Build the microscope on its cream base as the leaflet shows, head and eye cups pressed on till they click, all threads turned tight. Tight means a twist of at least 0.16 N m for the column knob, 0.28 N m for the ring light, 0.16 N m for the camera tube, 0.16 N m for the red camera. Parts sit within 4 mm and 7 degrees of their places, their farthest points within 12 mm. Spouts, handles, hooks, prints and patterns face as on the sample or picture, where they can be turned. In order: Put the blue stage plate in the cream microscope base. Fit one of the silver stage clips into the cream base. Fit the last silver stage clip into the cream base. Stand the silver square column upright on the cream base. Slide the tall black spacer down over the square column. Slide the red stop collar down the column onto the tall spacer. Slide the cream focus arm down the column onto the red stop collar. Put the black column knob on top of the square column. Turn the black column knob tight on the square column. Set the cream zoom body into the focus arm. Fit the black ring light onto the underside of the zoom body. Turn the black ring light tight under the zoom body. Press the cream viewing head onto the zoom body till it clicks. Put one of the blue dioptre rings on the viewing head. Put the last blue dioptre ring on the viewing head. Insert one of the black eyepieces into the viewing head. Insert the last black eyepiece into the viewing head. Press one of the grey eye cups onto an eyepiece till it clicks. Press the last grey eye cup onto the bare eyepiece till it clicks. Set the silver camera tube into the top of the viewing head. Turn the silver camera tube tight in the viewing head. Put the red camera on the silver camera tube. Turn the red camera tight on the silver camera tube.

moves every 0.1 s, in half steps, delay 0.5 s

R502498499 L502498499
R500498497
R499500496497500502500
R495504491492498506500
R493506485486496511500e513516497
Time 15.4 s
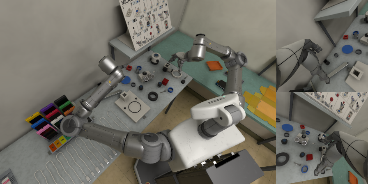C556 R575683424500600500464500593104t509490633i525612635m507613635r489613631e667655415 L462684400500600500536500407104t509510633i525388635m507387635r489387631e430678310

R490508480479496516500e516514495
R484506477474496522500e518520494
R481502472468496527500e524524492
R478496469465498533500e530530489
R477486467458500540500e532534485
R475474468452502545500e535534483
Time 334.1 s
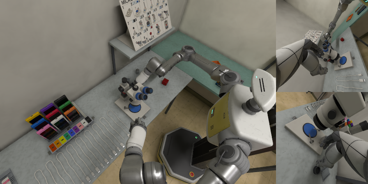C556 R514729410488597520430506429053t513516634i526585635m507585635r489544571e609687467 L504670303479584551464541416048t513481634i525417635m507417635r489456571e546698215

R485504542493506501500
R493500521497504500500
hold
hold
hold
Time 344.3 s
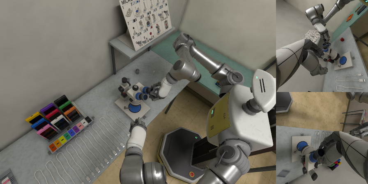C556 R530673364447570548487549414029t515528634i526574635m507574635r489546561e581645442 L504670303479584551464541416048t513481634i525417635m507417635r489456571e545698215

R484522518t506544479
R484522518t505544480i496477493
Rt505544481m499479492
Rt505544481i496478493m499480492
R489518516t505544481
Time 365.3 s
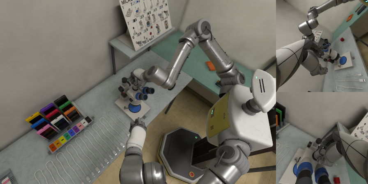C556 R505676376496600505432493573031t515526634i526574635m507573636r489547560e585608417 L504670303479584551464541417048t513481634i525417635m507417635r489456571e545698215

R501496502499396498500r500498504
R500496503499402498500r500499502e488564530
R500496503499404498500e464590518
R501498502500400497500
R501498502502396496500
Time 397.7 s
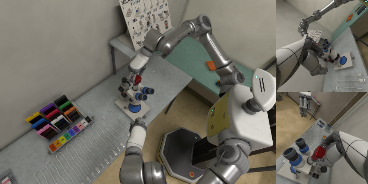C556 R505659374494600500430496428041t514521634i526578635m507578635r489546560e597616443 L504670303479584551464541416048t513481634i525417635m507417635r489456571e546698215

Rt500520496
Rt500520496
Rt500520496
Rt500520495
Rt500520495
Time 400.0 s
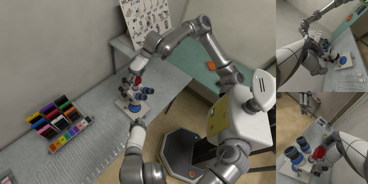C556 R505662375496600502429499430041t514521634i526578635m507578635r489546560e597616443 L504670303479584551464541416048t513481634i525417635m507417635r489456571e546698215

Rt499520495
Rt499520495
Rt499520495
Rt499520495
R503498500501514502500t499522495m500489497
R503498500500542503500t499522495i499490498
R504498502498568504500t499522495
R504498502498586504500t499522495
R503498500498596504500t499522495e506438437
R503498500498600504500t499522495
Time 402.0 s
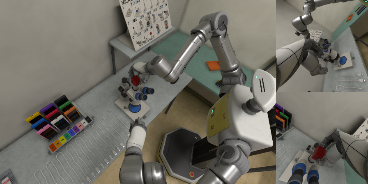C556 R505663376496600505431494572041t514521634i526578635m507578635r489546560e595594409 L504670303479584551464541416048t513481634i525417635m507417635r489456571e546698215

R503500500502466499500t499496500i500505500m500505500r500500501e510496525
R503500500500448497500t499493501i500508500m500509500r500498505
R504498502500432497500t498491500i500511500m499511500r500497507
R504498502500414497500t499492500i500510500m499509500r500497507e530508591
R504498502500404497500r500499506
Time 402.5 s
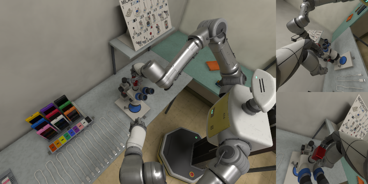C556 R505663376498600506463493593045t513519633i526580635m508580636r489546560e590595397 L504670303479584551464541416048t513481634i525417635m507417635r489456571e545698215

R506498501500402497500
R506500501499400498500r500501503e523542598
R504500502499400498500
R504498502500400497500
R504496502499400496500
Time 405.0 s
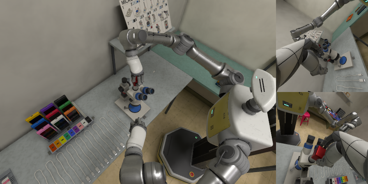C556 R506663375498600501539501408044t513519634i526579636m507579635r489544571e573634423 L504670303479584551464541416048t513481634i525417635m507417635r489456571e546698215

R506498501496602505500t501521495r500501497e575444551
R504498499496604505500t501521495r500501497
R503498500496602505500t501521495r500501497e563416496
R504498499496602505500t501522495r500501497
R504498499496602505500t501522495m500489497
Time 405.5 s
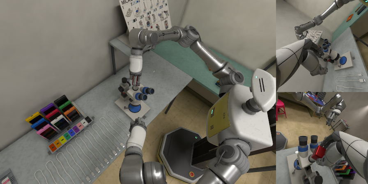C556 R506663375497600502484501401041t514522634i526578635m507579635r489544566e583629436 L504670304479584551464541417048t513481634i525417635m507417635r489456571e546698215

R504498499496604505500t501522495r500501499
R504498499499602506500t501522495e497440421
R503498498499604506500t501521495
R502498499498604504500t501521495e472460395
R502498499500602503500t501521495
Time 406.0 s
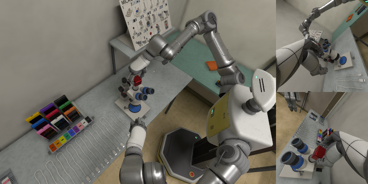C556 R506663375496600503410498456041t514522634i526578635m506579635r489545561e601609440 L504670303479584551464541416048t513481634i525417635m507417635r489456571e546698215

R502498499501604504500t501522495
R502498499501596504500t500511498i499495499m500494498e458498388
R503498500500582503500t500501500i500500501m500499500
R503498500501556502500t500499500i500501500m500501500
R503496500502526499500
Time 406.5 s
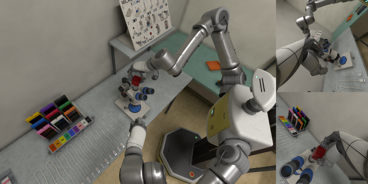C556 R506663375496600503408495540041t514521634i526578635m507579635r489546560e601594420 L504670303479584551464541416048t513481634i525417635m507417635r489456571e546698215

R504496499502502499500t500499500i500501500m500501500
R506498501500484500500i500501500
R506498501500466500500t499496500i500505500m500505500
R504500502502448499500t499493499i500510499m500508499r500498505e517496545
R504500502502430499500t498491500i499514499m500510499r500499506
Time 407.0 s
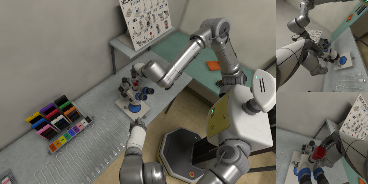C556 R505663375497600505465494593044t513520634i526579636m507580636r489546560e592593396 L504670303479584551464541416048t513481634i525417635m507417635r489456571e545698215

R504498502502414499500t499491500i500510500m500509500r500499507
R504498502500404497500i500504500r500499506e528518605
R505498504500400497500
R505498504500400497500r500499503
R504498502500400497500e512550587
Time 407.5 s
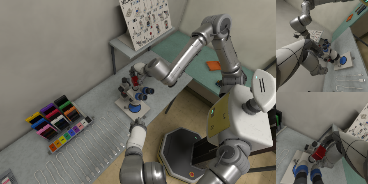C556 R505663375497600505444494583053t513516634i526585635m507585636r489546561e595592401 L504670303479584551464541417048t513481634i525417635m507417635r489456571e546698215

R502500503500400497500
R501498502500400497500t500501500
R502496503500400497500
R502498503500400497500
R502498503499400496500
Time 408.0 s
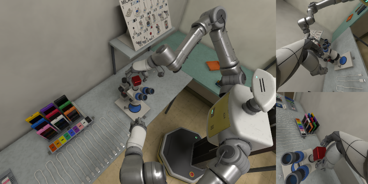C556 R506663375496600504400496501071t511507634i526594635m507594636r489543571e602597428 L504670303479584551464541416048t513481634i525417635m507417635r489456571e546698215

R501498502501400494500e424582481
R503498500501400494500
R504500499501398494500e417552426
R504500499501406494500t501503500i500495500m500496499
R504500499501420494500t501507500i500492500m500493499
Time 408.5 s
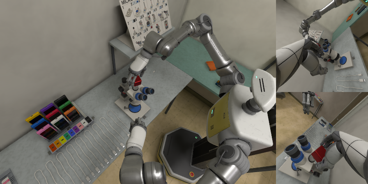C556 R506663375495600503432499427070t512508634i526594635m507594636r489543571e597616443 L504670303479584551464541416048t513481634i525417635m507417635r489456571e546698215

R506500501502444496500t502510500i500489500m500490500
Rt502511500i500489500m500490500
R507498502502494499500t502510500i500489500m500489500
Rt502509500i500490500m500489500
Rt500497500i500501500m500499500
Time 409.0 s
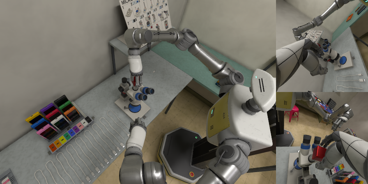C556 R506663376496600501517501401069t512508634i526593635m507594635r489543571e578631431 L504670303479584551464541416048t513481634i525417635m507417635r489456571e546698215

Rt500506499i499498499m500498499r500500499
Rt501515497i499494499m499495498r500500497
R504498502500514500500t502522495i499490498m499491497e506494508
R504498502498542501500t501520496r500500497
R504498502498570504500t501521496i499488498m500489497r500500497
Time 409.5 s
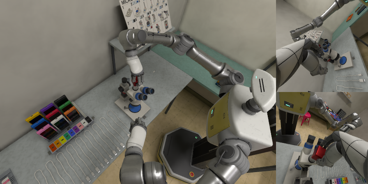C556 R506663375498600501540501409042t514520634i526578636m507579636r489543571e573633422 L504670303479584551464541416048t513481634i525417635m507417635r489456571e546698215

R506498501498590504500t501521496r500500497e561474579
R506498501496600505500t501521495r500501497
R506498501496604505500t501521495r500501497e576440552
R504498499496604505500t501521495r500501497
R504498499496604505500t501521495r500501497e566414497
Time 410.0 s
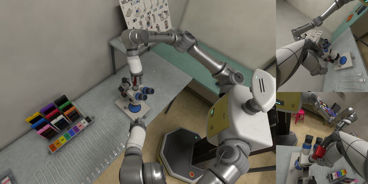C556 R506663375498600501521502402041t514522634i526578635m507579635r489543568e576632427 L504670303479584551464541417048t513481634i525417635m507417635r489456571e546698215

R504498499495602506500t501522495
R504498499496598505500t501522495r500501498e538412448
R504498499498598504500t501522495r500501499
R503500498498602504500t501522495r500501499
R503498498499604506500t501521495e487450406
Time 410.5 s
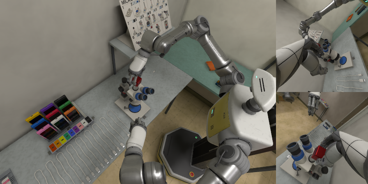C556 R506663375497600503434500425041t514522634i526578635m507579635r489545563e595618442 L504670303479584551464541417048t513481634i525417635m507417635r489456571e546698215

R503498500499604506500t501521495
R502498499501604504500t501521495e466472382
R502498499500604503500t501521495
R502498499500598503500t501512498i499494499m500494499e457500384
R503498500500584503500t500501500i500499500m500499500
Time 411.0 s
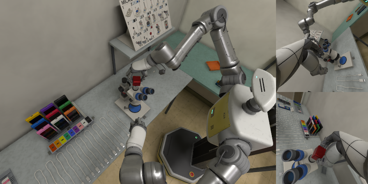C556 R506663375496600503400496499041t514522634i526578635m507579635r489546560e603597429 L504670303479584551464541416048t513481634i525417635m507417635r489456571e546698215

R504498499501562502500t500499500i500501500m500501500
R504498499501530502500i500501500
R503498500502502499500i500501500m500501500
R506498501502484499500t500499500i500501500
R506500501502468499500t499496500i500505500m500504500
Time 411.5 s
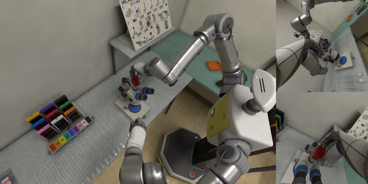C556 R505663375497600504448495585041t514521634i526578636m507579635r489546560e596590401 L504670303479584551464541416048t513481634i525417635m507417635r489456571e546698215

R504500502502452499500t499492500i500509500m500508500r500498505e518492542
R504500502502434499500t499491500i499512500m499511500r500497507
R504498502500416497500t499491500i499510500m499509500r500497507
R504498502500404497500r500499506e528518607
R505498504500400497500
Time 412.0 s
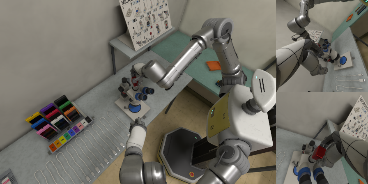C556 R505663375497600505461494592045t513520634i526580636m507581636r489546560e593592394 L504670303479584551464541416048t513481634i525417635m507417635r489456571e545698215

R504498502500398497500t500499500r500501503e520540604
R504498502500400497500
R504498502500400497500
R502498503500400497500
R501498504500400497500
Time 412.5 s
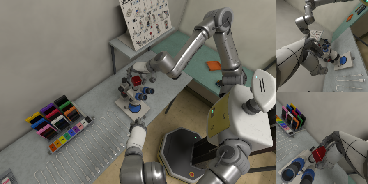C556 R505663375496600505412494548069t512508634i525594636m507593636r489543568e601591413 L504670303479584551464541417048t513481634i525417635m507417635r489456571e545698215

R501498504499400496500
R502498503499400496500e435592515
R504498502499400496500
R504498499501398494500
R503500500501398494500e415556430
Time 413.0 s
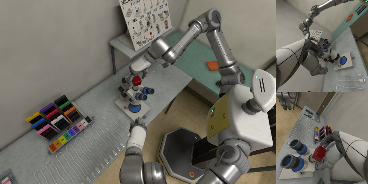C556 R506663375495600504414498450071t511507634i525595636m506594636r489544571e603604437 L504670303479584551464541416048t513481634i525417635m507417635r489456571e546698215

R503500500501406494500t500503500i500498500m500497500
R506498501502420496500t501506500i500495500m500493500
R507500499502442496500t501509500i500492500m500490500
R506498501502470496500t502510500i500490500m500489500
Rt502510500i500489500m500489500
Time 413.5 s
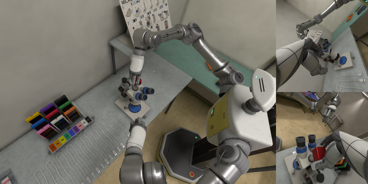C556 R506663376496600501489501401071t511507634i525595636m506594636r489544571e586626439 L504670303479584551464541416048t513481634i525417635m507417635r489456571e546698215

Rt502510500i500489500m500489500
Rt502509500m500499499
R504500502t500499500i500499500m500498499
Rt500507499i500496499m500494498r500500499
Rt501515497i499492498m500489497r500500497
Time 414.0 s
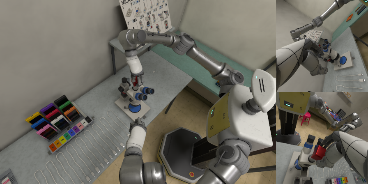C556 R506663375498600501541501409050t513517634i525585636m506582636r489544571e573633422 L504670303479584551464541416048t513481634i525417635m507417635r489456571e546698215

R504500502500502500500t502522495i499489497m500487496
R504500502498526501500t502521495r500500497e514494525
R504498502497554502500t502522495i499488498m500487497r500500497
R505498504498578504500t502522495r500500497
R505498504498594504500t502522495r500501497e569466578
R506498501496602505500t502522495m499487496r500501497
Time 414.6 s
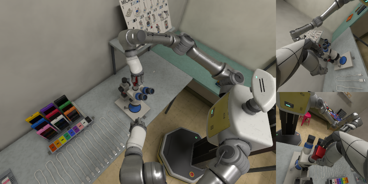C556 R506663375498600501541502409042t514521634i526578636m507579636r489544570e573632422 L504670303479584551464541416048t513481634i525417635m507417635r489456571e546698215

R506500501496604505500t502522495r500501497e578434541
R506500501496602505500t502523494r500501497
R504500499496600505500t502523495e563408484
R504500499496598505500t502523495r500501498
R504500499496598505500t502522495
